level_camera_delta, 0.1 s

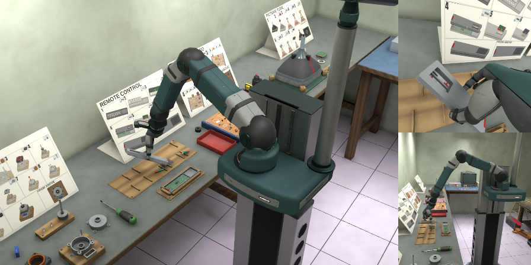R -211 1274 1660, -15 90 -41, -13 39 91, 29, tips 15 16 124, 16 75 126, 6 45 62. Base. Camera 1369, 0 57 82, 100 -1 0

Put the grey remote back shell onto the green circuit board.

R519500493484534496485t501520497i502480496m500500500 B500500500
